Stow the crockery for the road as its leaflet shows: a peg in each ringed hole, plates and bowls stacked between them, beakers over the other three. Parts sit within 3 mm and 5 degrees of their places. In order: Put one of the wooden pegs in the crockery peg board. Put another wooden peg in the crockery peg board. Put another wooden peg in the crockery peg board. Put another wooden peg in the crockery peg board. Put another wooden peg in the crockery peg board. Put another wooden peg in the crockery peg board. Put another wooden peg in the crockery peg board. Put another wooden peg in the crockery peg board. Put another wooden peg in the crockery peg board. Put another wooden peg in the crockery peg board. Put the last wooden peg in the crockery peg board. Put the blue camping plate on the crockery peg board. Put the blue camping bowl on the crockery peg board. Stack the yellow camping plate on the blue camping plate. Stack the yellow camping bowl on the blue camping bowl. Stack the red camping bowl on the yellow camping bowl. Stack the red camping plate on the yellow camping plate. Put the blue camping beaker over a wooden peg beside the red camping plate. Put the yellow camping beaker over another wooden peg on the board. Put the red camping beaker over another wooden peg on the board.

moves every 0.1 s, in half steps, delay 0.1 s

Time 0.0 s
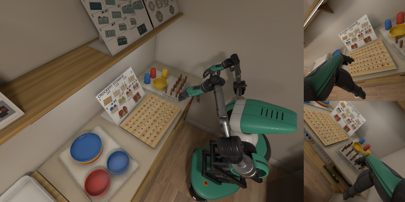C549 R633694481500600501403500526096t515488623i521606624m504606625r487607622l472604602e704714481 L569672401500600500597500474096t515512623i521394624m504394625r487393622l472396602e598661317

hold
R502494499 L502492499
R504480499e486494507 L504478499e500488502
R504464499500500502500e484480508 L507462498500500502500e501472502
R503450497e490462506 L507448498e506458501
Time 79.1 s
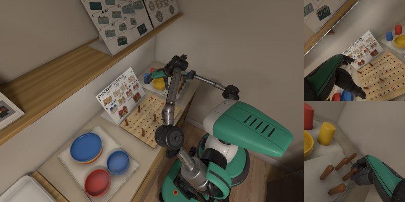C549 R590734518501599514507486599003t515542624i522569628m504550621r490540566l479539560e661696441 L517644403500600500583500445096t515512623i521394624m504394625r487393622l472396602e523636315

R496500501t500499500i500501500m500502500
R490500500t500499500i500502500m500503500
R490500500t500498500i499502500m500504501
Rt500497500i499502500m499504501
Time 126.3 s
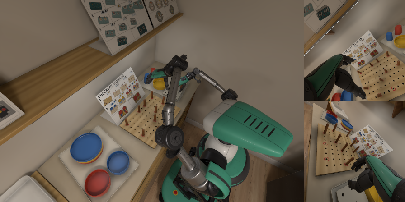C549 R567719469486599496405485474036t515522624i523572625m507572626r490540566l479539560e661705439 L517644403500600500583500445096t515512623i521394624m504394625r487393622l472396602e523636315

R551506603500512498500
R551506603502512499500
R548506598502512499500
R540514582500510498500
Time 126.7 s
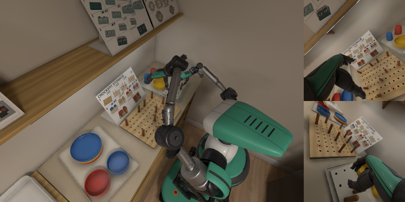C549 R578720491486599497402486483036t515522624i523572625m507572626r490540566l479539560e660702441 L517644403500600500583500445096t515512623i521394624m504394625r487393622l472396602e523636315

R528520562500508498500
R514518534
hold
hold
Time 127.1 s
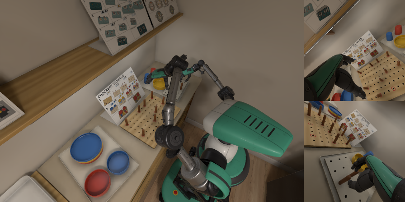C549 R584723505486599498402486489036t515522624i523572625m507572626r490540566l479539560e654701443 L517644404500600500583500445096t515512623i521394624m504394625r487393622l472396602e523636315

hold
hold
hold
R500528498t500504500i500495500m500494500
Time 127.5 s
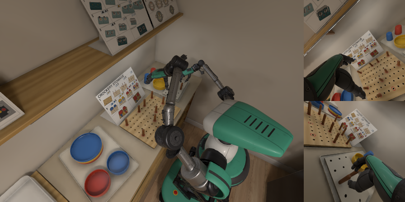C549 R584723505486599498402486489036t515522624i523572625m507572626r490540566l479539560e654701443 L517644403500600500583500445096t515512623i521394624m504394625r487393622l472396602e523636315

R503554495500502500500e519510490
R503558495t500504500i500495500m500494500e517512490
R500540498t500504500i500496500e508510494
R498522500t500501500i501500500
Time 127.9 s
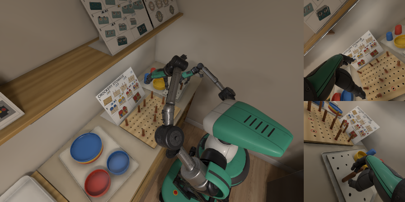C549 R585731505487599499401486490027t515525624i523567625m507566626r490540566l479539560e657703442 L517644403500600500583500445096t515512623i521394624m504394625r487393622l472396602e523636315

Rt500505499i500497499m500497499r500500499
Rt500501500i500499500m500500499r499500500
Rt500503500i500498500m500498499
Rt500508498i499496499m499496498r500500498l500500498
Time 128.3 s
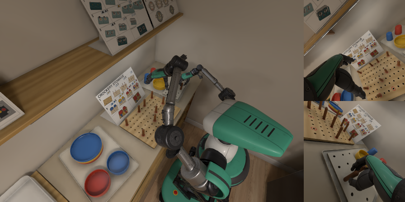C549 R584734505486599499401486490020t515529624i524564625m507564625r490540566l479539560e657704442 L517644403500600500583500445096t515512623i521394624m504394625r487393622l472396602e523636315

Rt501513496i499493498m499494498r500500497l501500497
Rt500498501i500502501m500502501r500500501l501500500
Rt499494502r500500502l500500502
Rt500504502i498496500m498495500l500500502
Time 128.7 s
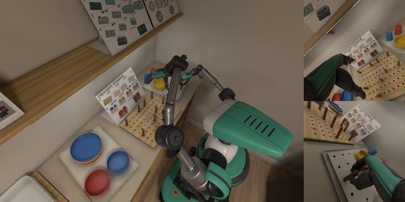C549 R584734505486599499401486490013t516534623i523560624m506562624r490540564l479539558e657704442 L517644403500600500583500445096t515512623i521394624m504394625r487393622l472396602e523636315

Rt500508500i498496500m498495500
Rt501511499i498495500m498494499
Rt501514497i499495499m499493498
Rt501516496i500493498m500492497
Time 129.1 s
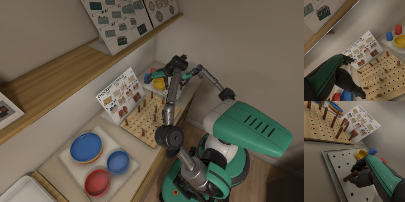C549 R584734505486599499401486490012t516534625i521560626m504561626r490540566l479539560e657704442 L517644403500600500583500445096t515512623i521394624m504394625r487393622l472396602e523636315

Ri500492498
Rt500513496i500493498
Rt499512496i499494498
hold
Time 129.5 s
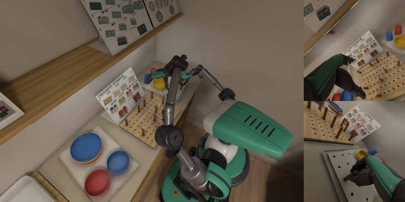C549 R584734505486599499401486490008t517537625i522559626m503561626r490540566l479539560e657704442 L517644403500600500583500445096t515512623i521394624m504394625r487393622l472396602e523636315

hold
R500484500
R500470500
R500458500
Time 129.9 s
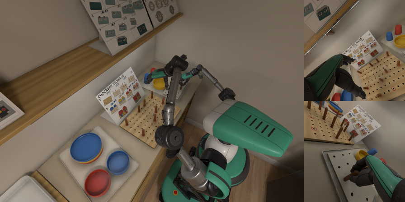C549 R584733505486599498401486490009t516536625i522559626m503561626r490540566l479539560e657703442 L517644404500600500583500445096t515512623i521394624m504394625r487393622l472396602e523636315

R499458494
R487466468500496500500
R474480438500492500500
R461490414500492502500
